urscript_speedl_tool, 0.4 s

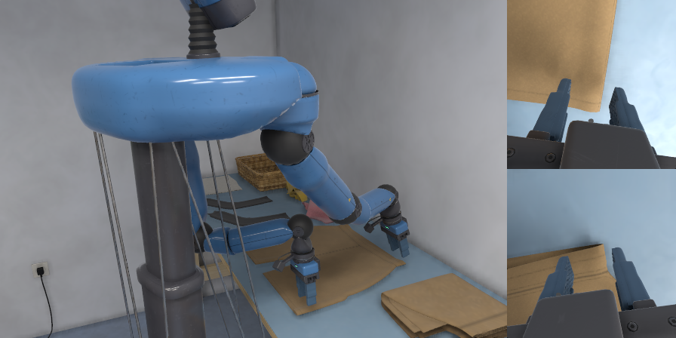R 479 729 1432, 28 96 10, 36 0 -93, 46. L 124 742 1180, 7 100 -3, 35 -5 -94, 46. Base. Camera 788, -1 28 96, 100 5 0

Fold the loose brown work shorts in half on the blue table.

speedl(in_tool([-0.010, 0.000, 0.025, -0.01, 0.00, 0.03]), a=5) # right
rq_move(130) # right
speedl(in_tool([-0.009, -0.003, 0.021, 0.04, -0.03, 0.00]), a=5) # left
rq_move(130) # left
set_base([0.000, 0.000, 0.000])
